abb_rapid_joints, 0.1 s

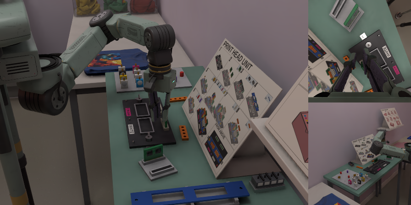R joints -45 108 68 126 63 96 52, 548 -135 105, 1 0 -100, -67 74 0, 18. Torso joints 617. Base. Camera 182 -994 644, 33 82 -47, 93 -38 -1
MoveAbsJ [-45.3,107.8,68.5,126.2,63.5,95.9,52.1], vmax, fine, tool0;
g_MoveTo 18.0;
Set_torso [617.4];
Set_base [0.0,0.0,0.0];

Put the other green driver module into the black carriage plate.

MoveAbsJ [-38.8,106.9,67.4,127.1,63.2,96.2,60.0], vmax, fine, tool0;
Set_base [-0.2,0.1,0.0];
